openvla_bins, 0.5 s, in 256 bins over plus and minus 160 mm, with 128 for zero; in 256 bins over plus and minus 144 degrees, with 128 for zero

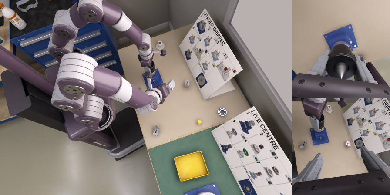R 74 -51 862, 33 -34 88, 85 -31 -44, 94. L 20 -176 1073, 15 37 92, -24 91 -33, 58. Base. Camera 1085, -15 -37 -92

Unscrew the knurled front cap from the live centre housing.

128 128 128 128 128 128 255 129 128 128 129 130 134 184 128 128 128
